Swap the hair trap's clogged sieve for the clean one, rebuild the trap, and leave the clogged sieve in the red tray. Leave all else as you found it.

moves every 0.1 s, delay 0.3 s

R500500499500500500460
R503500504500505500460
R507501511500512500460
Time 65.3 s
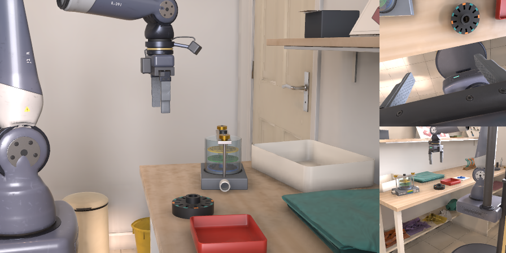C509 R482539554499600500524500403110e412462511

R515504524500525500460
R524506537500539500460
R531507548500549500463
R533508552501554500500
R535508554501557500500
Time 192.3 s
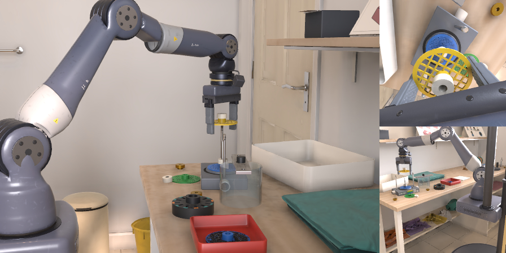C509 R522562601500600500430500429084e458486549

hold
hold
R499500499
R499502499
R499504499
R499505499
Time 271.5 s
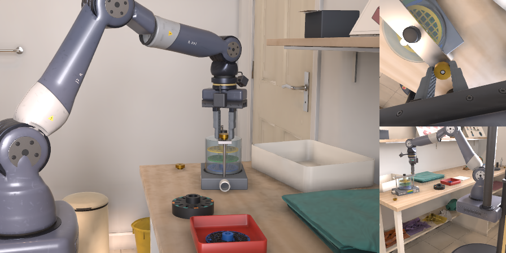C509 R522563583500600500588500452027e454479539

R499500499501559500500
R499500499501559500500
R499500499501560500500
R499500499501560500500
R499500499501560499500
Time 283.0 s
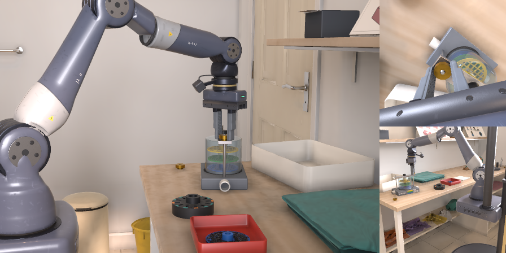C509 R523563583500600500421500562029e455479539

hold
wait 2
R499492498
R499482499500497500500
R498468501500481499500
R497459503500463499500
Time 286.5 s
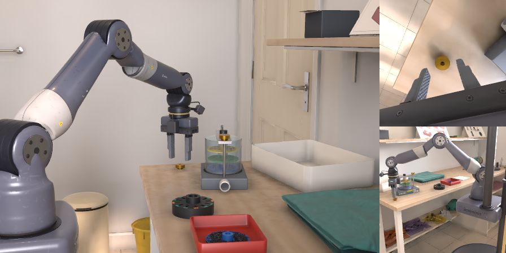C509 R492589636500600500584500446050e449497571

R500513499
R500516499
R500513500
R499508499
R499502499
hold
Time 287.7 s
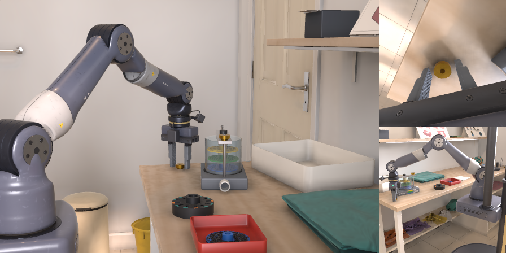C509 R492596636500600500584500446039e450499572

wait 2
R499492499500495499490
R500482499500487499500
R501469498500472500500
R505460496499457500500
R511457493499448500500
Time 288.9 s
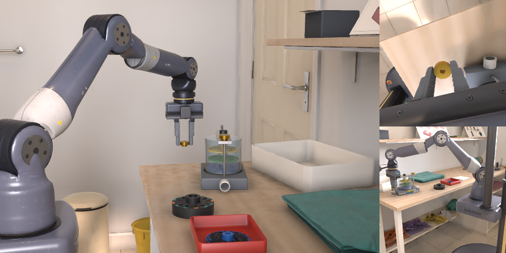C509 R497575633500600500597500524029e450493567

R534468480499442500500
R532470481499445499500
R525480484500452499500
R517494489500460500500
R508505494499472500500
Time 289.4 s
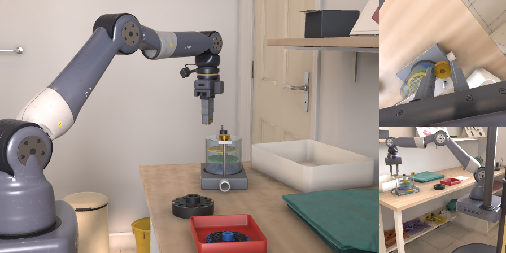C509 R515557623500600500523500597029e457494561

R502511498499483500500
R500508499500492500500
hold
hold
hold
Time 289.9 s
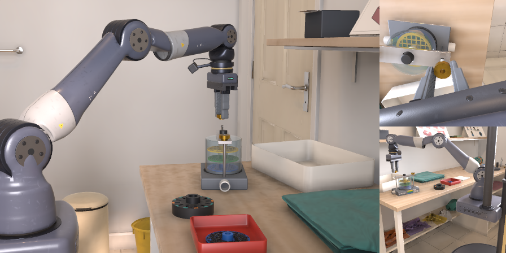C509 R523555619500600499460500592029e462497560

R499500499
R499502498
R499503498
R499504499
R500504499
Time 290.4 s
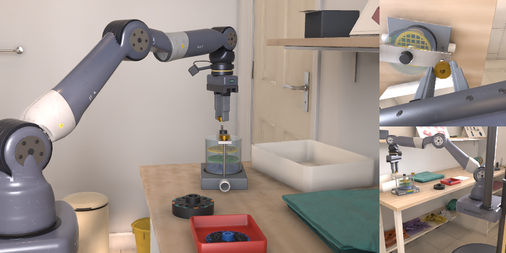C509 R523556619500600500458500591029e462497560

R500505499
R500504499
R499504499
R499504499
R499505499
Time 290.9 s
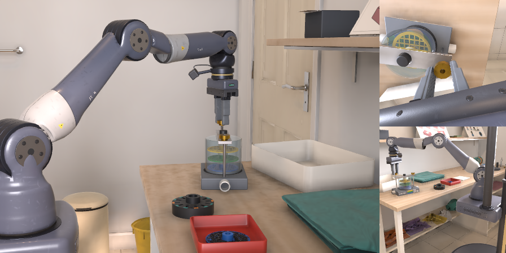C509 R523559619500600500458500591029e462497560

R499504499
R499502499
R499500499
hold
hold
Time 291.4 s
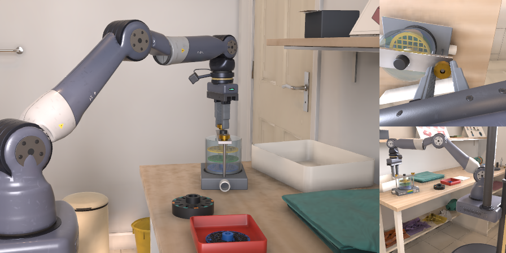C509 R523562619500600500459500591029e462497560

R499500499501523499500
R499500499501547500500
R499501499501557500500
R499501499501558500500
R499501499501559500500
R499501499501559500500
R499501500502558500500
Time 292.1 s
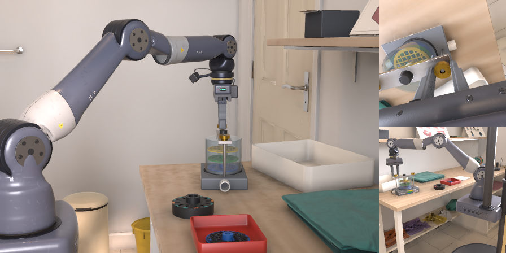C509 R523562619501600500512500599029e462497560

R499500500502558500500
R499500500502558500500
R499500500501558500500
R499500500501558500500
R500500500501557500500
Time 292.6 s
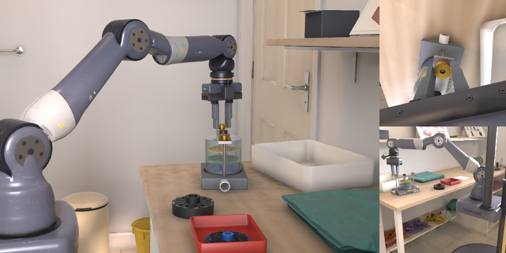C509 R523562619500600500593500536029e462497560

R500500500501558500500
R500500500502559499500
R500500500502559499500
R500500499501555500500
R500500499501542500500
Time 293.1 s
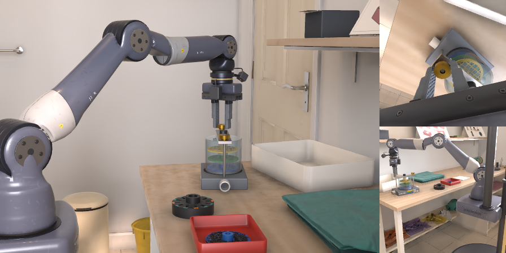C509 R523562619500600499576500435029e462498560

R500500499501527500500
R500500499501521500500
R500500499501519500500
R500500499501519500500
R500500499501522500500
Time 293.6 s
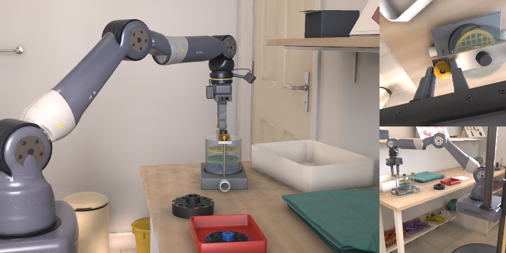C509 R523562619500600499500499400029e462497560

R500500499501535500500
R500500499502549500500
R500500499502556499500
R500500499501558499500
R500500499501558500500
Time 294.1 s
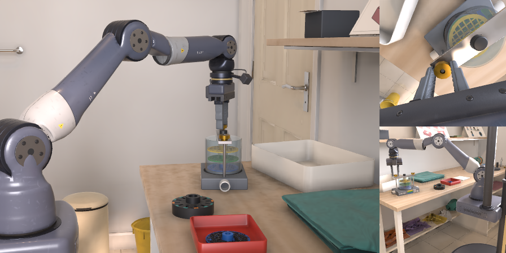C509 R523562619500600499455499410029e462498561

R500500499501555500500
R500500499501542499500
R500500499501528499500
R500500499501521499500
R499500499501520500500
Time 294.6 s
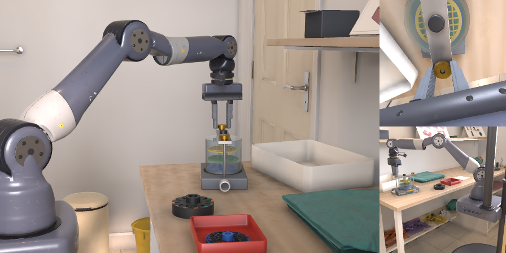C509 R523562619500600500400500493029e462498560

R499500499500519500500
R499500499500517500500
R499500499500511500500
hold
hold
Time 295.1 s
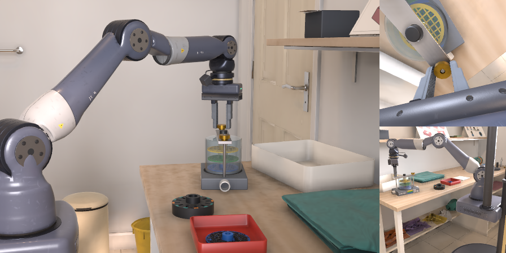C509 R523562619500600500407500537029e462497560

R499500499500475500510
R499500499500450500508
R500500499500440499500
R500499498500440499500
R499498498499440500500
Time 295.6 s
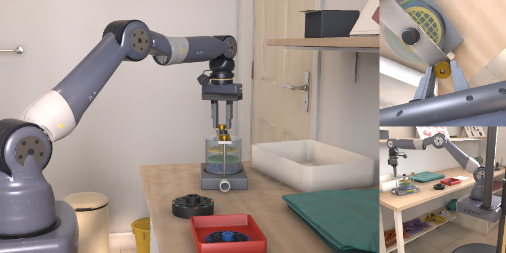C509 R523562619500600500406500534034e462498560

R499498499499440500500
R499499499500440500500
R500499499500441500500
R500499499499441500500
R499499499499441500500
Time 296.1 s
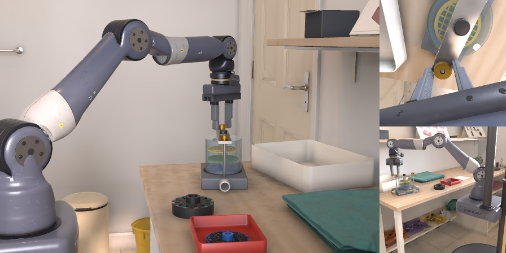C509 R523562619500600500429500429037e462497560

R499499499500439500500
R499499498500439500500
R499499498499440500500
R500499499499441499500
R500499500500439500500
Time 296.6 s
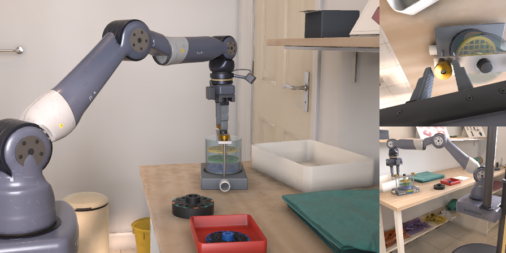C509 R523562619500600500532500405037e462497560

R499499499500441500500
R499499498499440500500
R499499499499441499500
R499499499500441500500
R499499499500440500500
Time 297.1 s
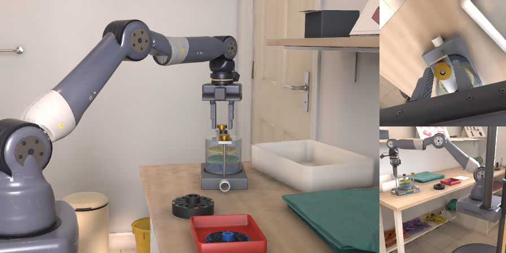C509 R523562619500600500599500488037e462497560

R500499499500440500500
R500499499499439499500
R499499499499440499500
R499498499500448500485
R500499499500490500500
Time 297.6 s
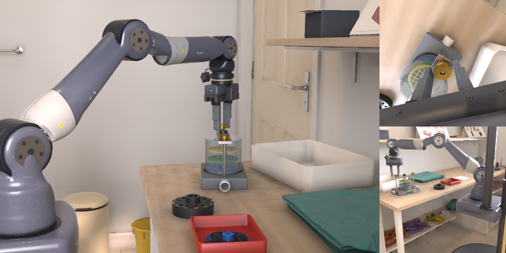C509 R523562619500600500555500584037e462497560

R500499498500534500500
R499500499501556500500
R499500499501560500500
R499500500501560500492
R499500500501561500500
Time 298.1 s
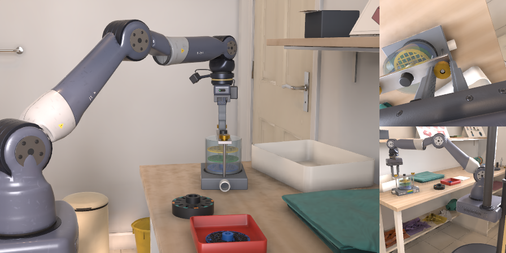C509 R523562619500600500516500599027e462497560

R499500500501560500500
R499500500502559500500
R499500500502560499500
R499500500501561499500
R500500500501559500500
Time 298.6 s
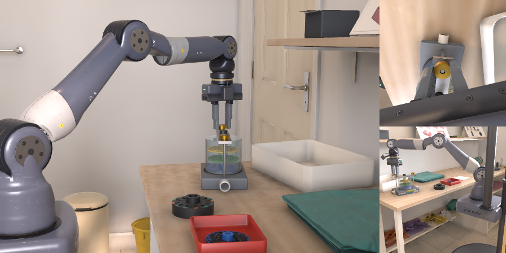C509 R523562618500600499596500528027e462498560

R500500500501560500500
R500500500501560499500
R500500500501560499500
R500500500501559499500
R500500500502560499500
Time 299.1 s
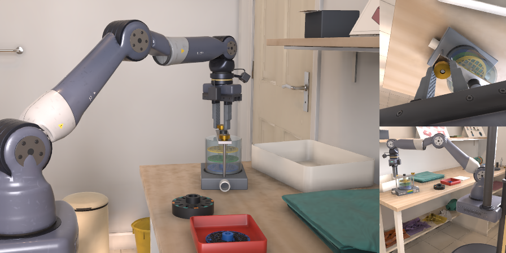C509 R523562618500600499567500426027e462498560

R500500500502559499500
R500500499501560500500
R500500499501560500500
R500500499502560500500
R500500499502561499500
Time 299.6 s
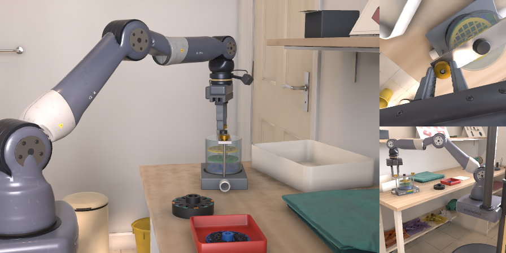C509 R523562619500600499463500407027e462497560

R500500499501561499500
R500499499501559500500
R500499499501555499500
R499499499501535499500
R499499499501513500500
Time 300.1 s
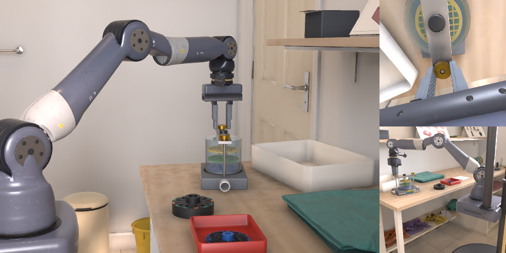C509 R523562619500600500400500494027e462498560

hold
hold
hold
R499499499500475500510
R499499499500450499500
R499499499500441499500
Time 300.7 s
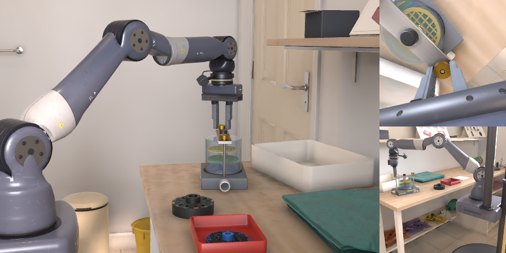C509 R523562619500600500411500546027e462498560

R500499498500441500500
R500499499499439500500
R500499499499440500500
R499499499500440500500
R499499498500440500500
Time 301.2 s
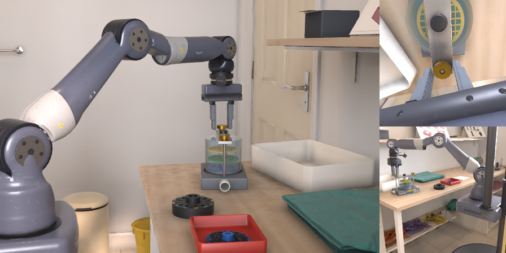C509 R523562619500600500405500467037e462497560

R499498499499441500500
R499499499499439500500
R500500499500439500500
R500499498500441500500
R499498499499440499500
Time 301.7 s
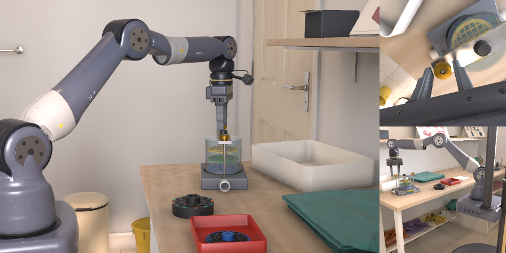C509 R523562619500600500487500401037e462497560

R499499499499440499500
R499499499500440500500
R500499499500439500500
R499499499499440500500
R499499499499441500500
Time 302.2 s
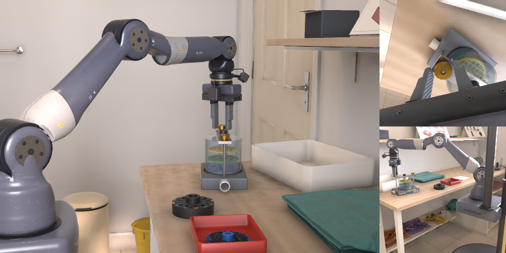C509 R523562619501600500584499446037e462497560

R499499499499439500500
R500499498500440499500
R499499499500440499500
R499499499499441500500
R499499499499440500500
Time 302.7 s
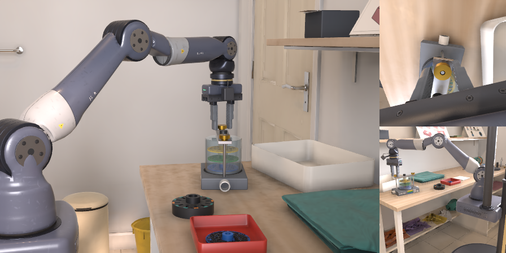C509 R523562619500600500586500552037e462498560

R500499499500448500485
R500498498500490500500
R499499499501535500500
R499499499501556500500
R499499500501559500500
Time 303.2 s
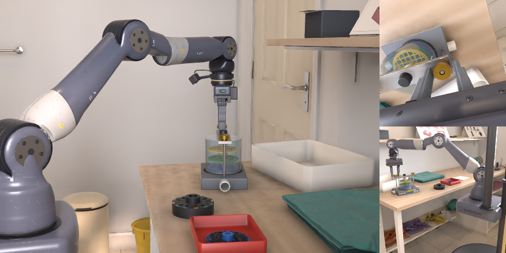C509 R523563619500600500494500600036e462497560

R499499500501560500500
R499499500501561500490
R499499500501560500500
R499499500501561500500
R499499500502559499500
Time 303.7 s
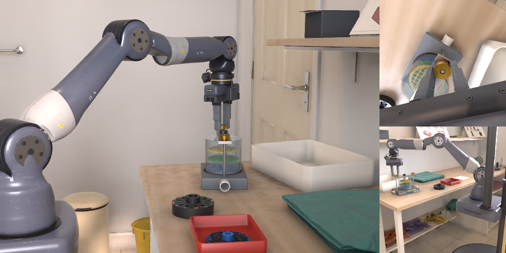C509 R523563618500600500575500567029e462497560

R499499500502559499500
R500499500501560500500
R500499500501560500500
R500499500501561499500
R500499500501560499500
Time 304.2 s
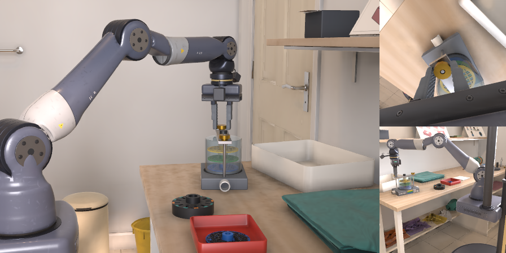C509 R523563618500600500593500462029e462497560

R500499500502559500500
R500499500502560500500
R500499500501560499500
R500499500501561499500
R500499499502560499500
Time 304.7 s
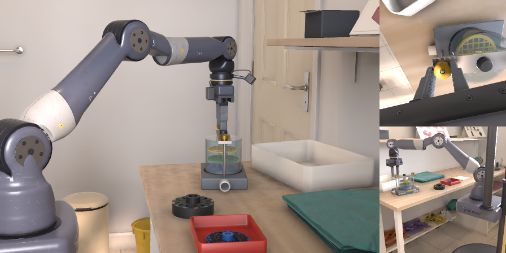C509 R523563619500600499506499400029e462498560

R500499499502559499500
R500499499502559500500
R500499499501560500500
R500499499501559499500
R499499499501556499500
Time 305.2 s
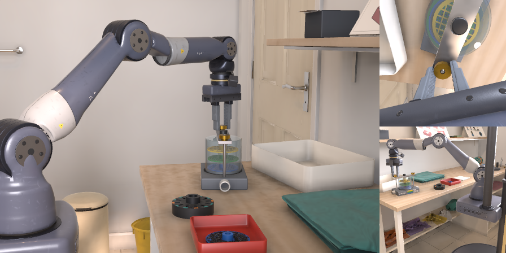C509 R523563619500600499413500451029e462498560

R499499499501535499500
R499499499500513500500
R499499499500502500500
hold
R499499499500496500510
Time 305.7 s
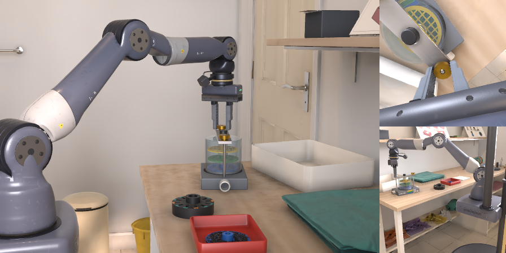C509 R523563619500600500410500544029e462497560

R499499499500475500508
R499499499500452499500
R500499498500442499500
R500498498499440500500
R499499499499440500500
